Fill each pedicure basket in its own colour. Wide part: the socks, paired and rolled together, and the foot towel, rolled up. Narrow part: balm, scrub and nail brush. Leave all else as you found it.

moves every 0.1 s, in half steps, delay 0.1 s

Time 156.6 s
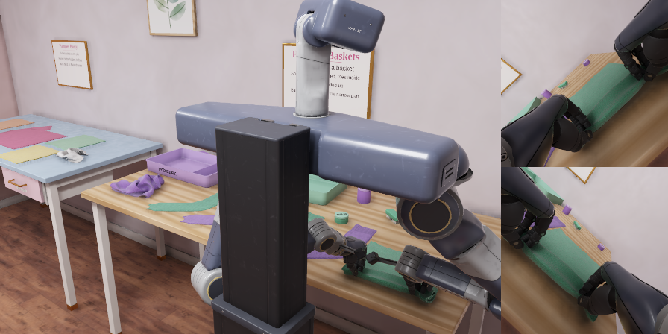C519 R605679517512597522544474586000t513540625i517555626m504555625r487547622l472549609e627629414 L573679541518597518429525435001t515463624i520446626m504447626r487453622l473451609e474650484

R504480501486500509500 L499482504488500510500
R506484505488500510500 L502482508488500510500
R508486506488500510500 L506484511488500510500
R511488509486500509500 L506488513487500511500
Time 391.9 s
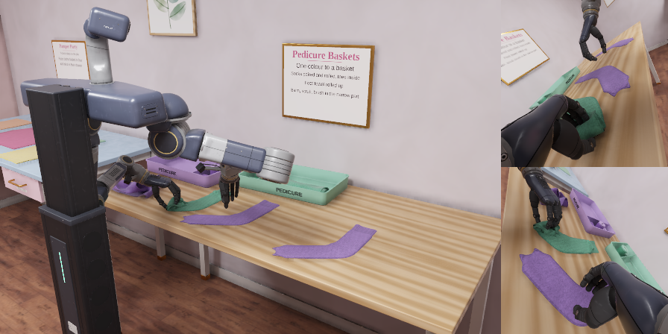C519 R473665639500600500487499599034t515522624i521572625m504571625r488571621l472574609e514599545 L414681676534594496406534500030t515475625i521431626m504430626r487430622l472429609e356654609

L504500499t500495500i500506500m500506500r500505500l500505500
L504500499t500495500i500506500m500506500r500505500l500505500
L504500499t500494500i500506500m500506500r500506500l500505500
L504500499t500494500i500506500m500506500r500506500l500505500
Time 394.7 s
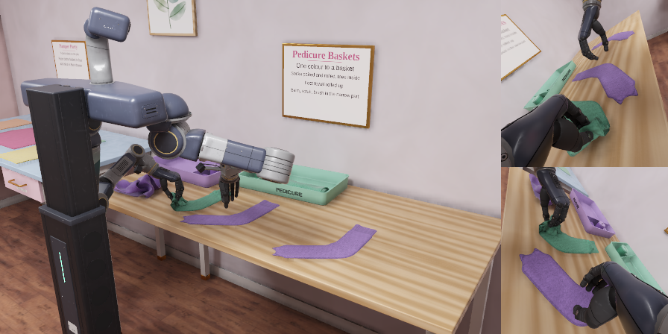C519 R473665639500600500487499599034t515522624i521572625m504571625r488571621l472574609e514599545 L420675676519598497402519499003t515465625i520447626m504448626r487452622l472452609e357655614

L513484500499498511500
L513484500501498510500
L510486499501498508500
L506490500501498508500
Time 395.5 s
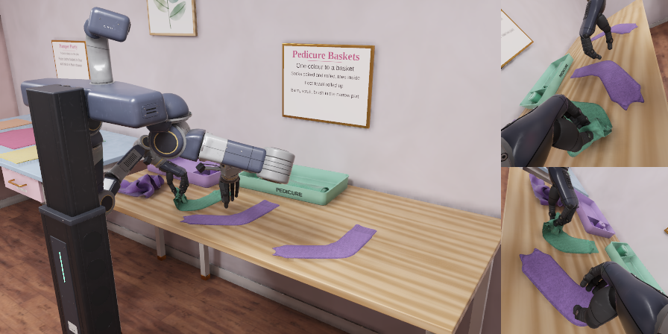C519 R473665639500600500487499599034t515522624i521572625m504571625r488571621l472574609e514599545 L424670677507600497400507497003t515465625i520447626m504448626r487452622l472452609e361655621

L497498499
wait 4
L502498499501498502500
L506498498500498506500
L508496499501498508500i500515494
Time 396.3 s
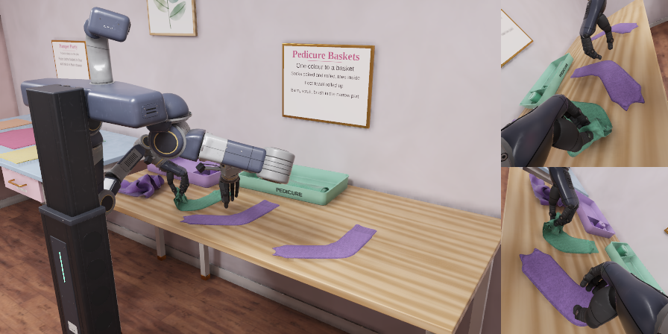C519 R473665639500600500487499599034t515522624i521572625m504571625r488571621l472574609e514599545 L424670677506600497400506496003t515465625i520447626m504448626r487452622l472452609e361655622

L510494499499496511500
L512494498499496511500
L512496498500496513500
L512496498500496513500
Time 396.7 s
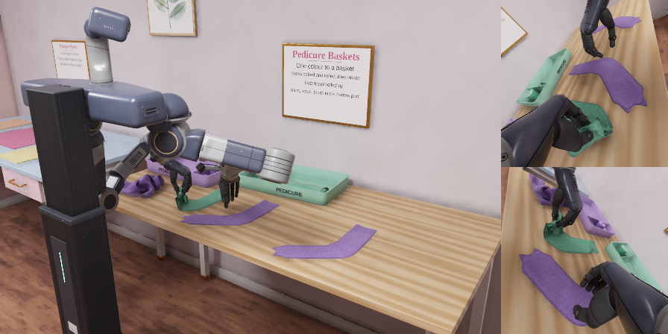C519 R473665639500600500487499599034t515522624i521572625m504571625r488571621l472574609e514599545 L427669676498600496400498494003t515465625i520447626m504448626r487452622l472452609e363654625

L514494498499496511500
L514494498499496511500
L512496498499496511500
L510498499499496511500
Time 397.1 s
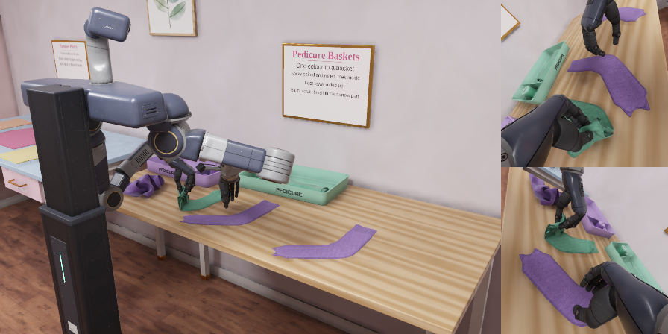C519 R473665639500600500487499599034t515522624i521572625m504571625r488571621l472574609e514599545 L430668676489599495401488491003t515465625i520447626m504448626r487452622l472452609e366654629

L511498501499496511500
L513498500499494511500
L513500500499492511500
L511502501499492509500
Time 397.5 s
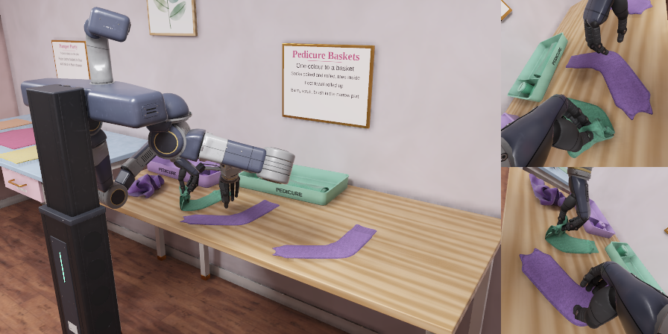C519 R473665639500600500487499599034t515522624i521572625m504571625r488571621l472574609e514599545 L432668676481598494403480487003t515465625i520447626m504448626r487452622l472452609e370653633

L511500503499494509500
L511500503499494511500
L511500501499494511500
L511502501499494509500
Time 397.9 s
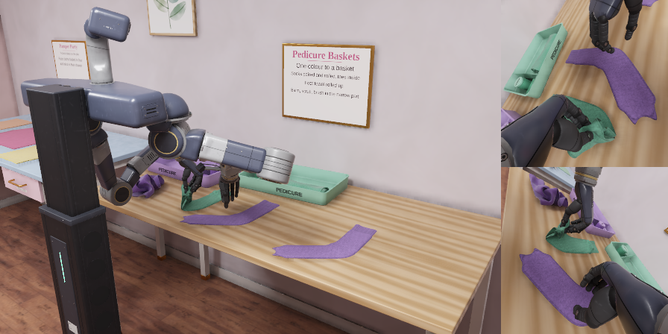C519 R473665639500600500487499599034t515522624i521572625m504571625r488571621l472574609e514599545 L435669677474596492406472482002t515465625i520447626m504448626r487452621l472452609e373651636

L511500501499492509500
L511502501497492509500
L511504503497494509500
L510506505497494509500
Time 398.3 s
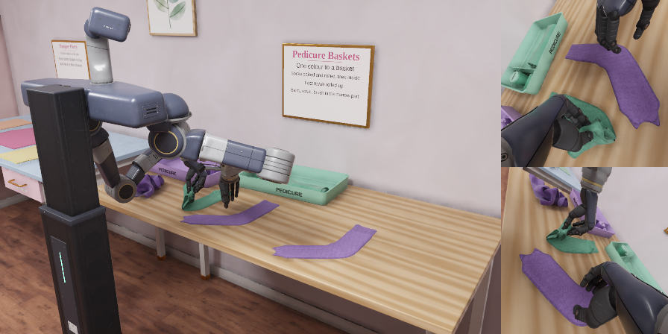C519 R473665639500600501487499599034t515522624i521572625m504571625r488571621l472574609e514599545 L437669677467594488409465478002t515465625i520447626m504448626r487452621l472452609e377650639

L510506505499492509500
L509508503499492509500
L509508503499494509500
L510508505497494509500
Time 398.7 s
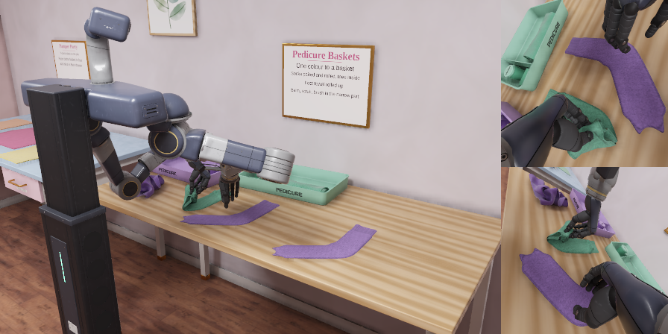C519 R473665639500600501487499599034t515522624i521572625m504571625r488571621l472574609e514599545 L440671678461591484413458474002t515465625i520447626m504448626r487452621l472452609e380648642

L510508505497492509500
L509508503497492509500
L509508503499492509500
L508510506499492509500
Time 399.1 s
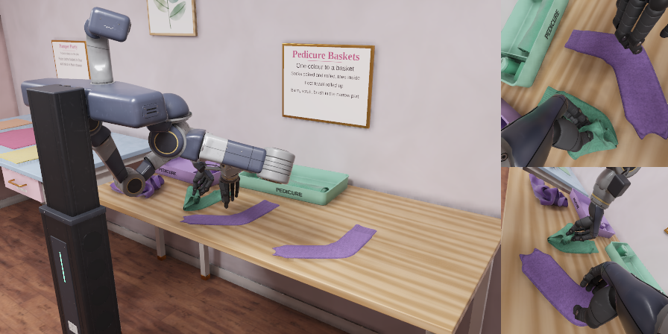C519 R473665639500600500487499599034t515522624i521572625m504571625r488571621l472574609e514599545 L442673679455587480418451470002t515465625i520447626m504448626r487452621l472452609e384645644

L509514508498492507500
L508516506498494507500
L508514506497494505500
L506512505497494503500
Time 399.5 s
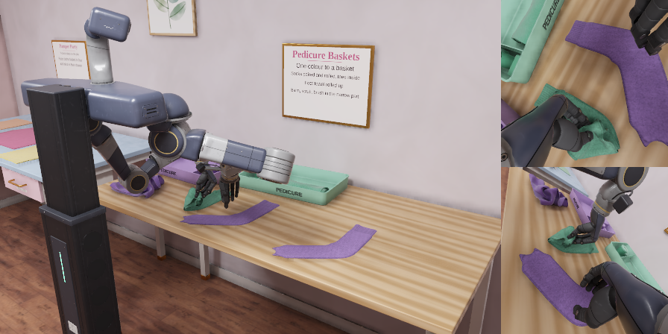C519 R473665639500600501487499599034t515522624i521572625m504571625r488571621l472574609e514599545 L444676681451584476423446467002t515465625i520447626m504448626r487452621l472452609e387643646

L503508503499496503500
hold
L497500499
hold
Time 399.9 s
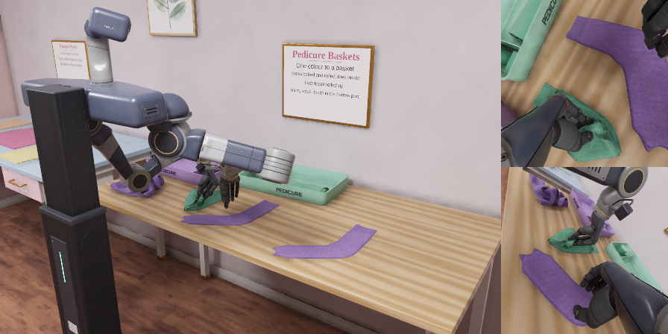C519 R473665639500600501487499599034t515522624i521572625m504571625r488571621l472574609e514599545 L445677681451583474424444466002t515465625i520447626m504448626r487452621l472452609e389642647

hold
hold
L501504502499498498500
L503508503501496497500
L503506501
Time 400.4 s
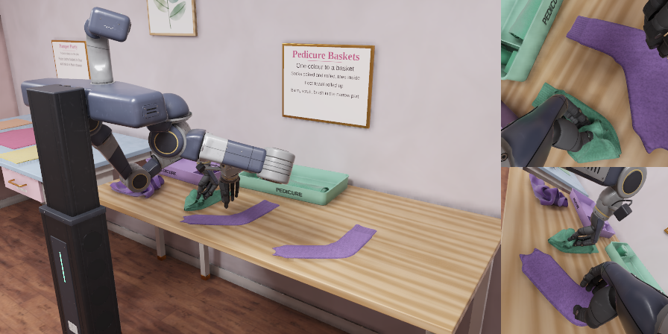C519 R473665639500600501487499599034t515522624i521572625m504571625r488571621l472574609e514599545 L446678682452583473424445465002t515465625i520447626m504448626r487452621l472452609e389642647

hold
hold
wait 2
L498498501499500498500t503474490l500499500
L501498502501500496500t502481493i500508496m501502497r500496501l499495501
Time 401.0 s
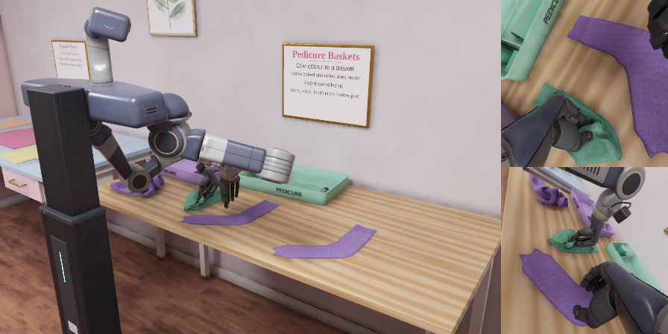C519 R473665639500600501487499599034t515522624i521572625m504571625r488571621l472574609e514599545 L446679682452584474424445464002t515465625i520447626m504448626r487452621l472452609e389642647

L500498500501500496500t501496498i501494500m500493499r500489501l499487501
Lt500507499i501486500m500488499r500485501l500482500
Lt500510500i500486500m500488500r501489500
Lt500511500i500490499m500490500r501492499l501493499
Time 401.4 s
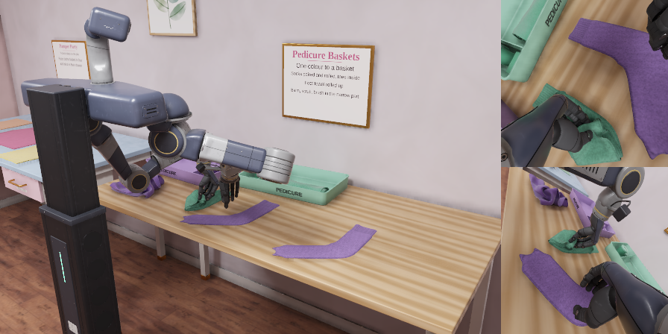C519 R473665639500600501487499599034t515522624i521572625m504571625r488571621l472574609e514599545 L446679682454585474423447464008t515464624i521441626m504441625r487443622l471440610e388643646

Lt500505500i500497499m500496500r500494499l501496500
Lt500501500i500501500
Lm500501500l500498500
Li500501500
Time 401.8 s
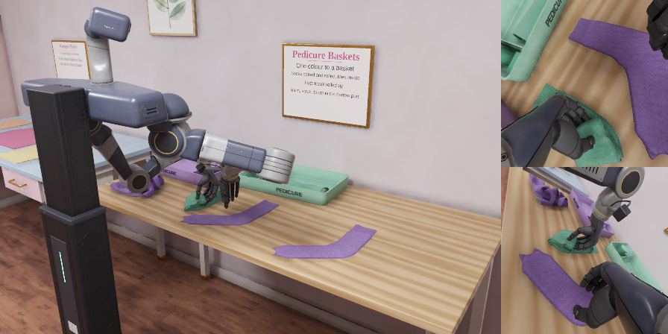C519 R473665639500600501487499599034t515522624i521572625m504571625r488571621l472574609e514599545 L446679682454585474423447464026t515474624i521433625m504433625r488434621l473432610e388643646

hold
hold
L506496506501500497500t500508500i500492500m500492500r500492500l500492500
L516490512504500492500t500510500i500490500m500490500r500490500l500490500
L526484515506498487500
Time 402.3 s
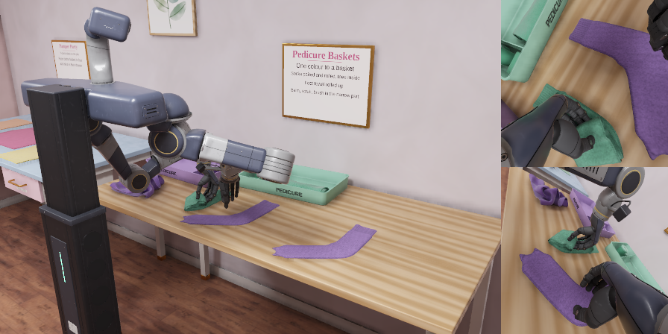C519 R473665639500600501487499599034t515522624i521572625m504571625r488571621l472574609e514599545 L447679682454585474423448464027t515474624i521432625m504432625r487431621l472430609e388642647

L528482516508498485500t500504500
L520480510507500483500
L506476505509500482500
L496476501509500482500
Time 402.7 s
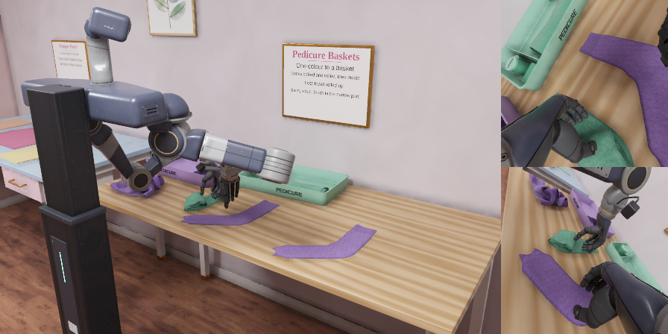C519 R473665639500600500487499599034t515522624i521572625m504571625r488571621l472574609e514599545 L453675686464591478418458461044t515483624i521424625m504424625r487423621l472421609e389642647

L491476499507502483500
L491476497508502485500
L493476498508502485500
L493478498507504483500
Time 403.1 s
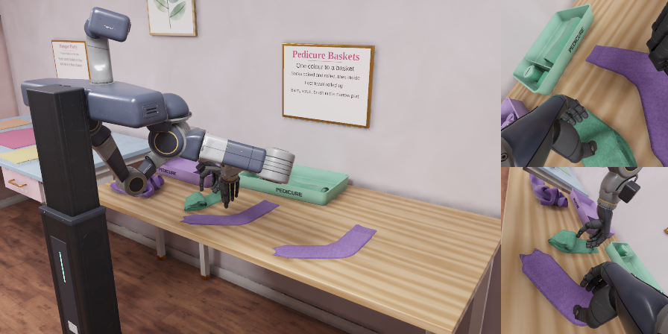C519 R473665639500600501487499599034t515522624i521572625m504571625r488571621l472574609e514599545 L453670686475596485413471459044t515483624i521424625m504424625r487423621l472421609e385645644

L489480497507504483500
L484484495505504484500
L479490492505504484500
L476496491505506484500
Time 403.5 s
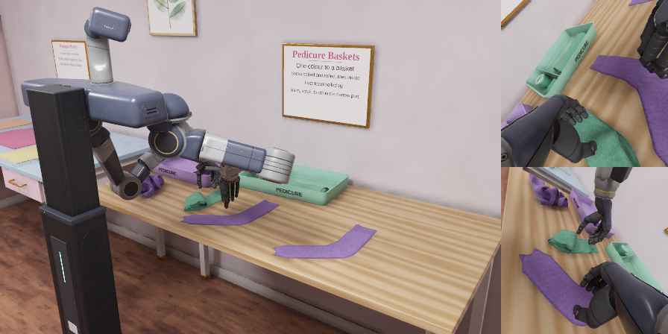C519 R473665639500600501487499599034t515522624i521572625m504571625r488571621l472574609e514599545 L451666686487599490409485461044t515483624i521424625m504424625r487423621l472421609e380648641

L476498491505506484500
L474498491505506484500
L474496491505506484500
L474496491505506484500
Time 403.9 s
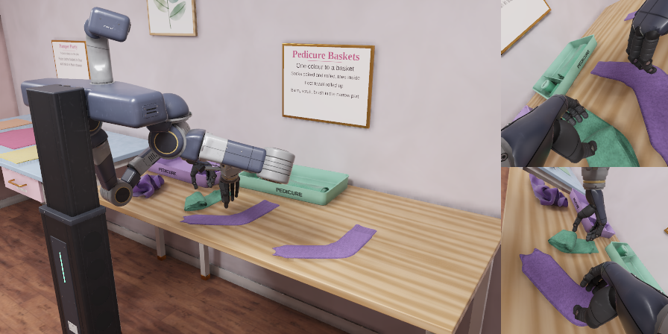C519 R473665639500600501487499599034t515522624i521572625m504571625r488571621l472574609e514599545 L447666684499600495407498464044t515483624i521424625m504424625r487423621l472421609e373652634

L474498491506508486500
L474498491506508486500
L476498491505506484500
L476498491505506484500
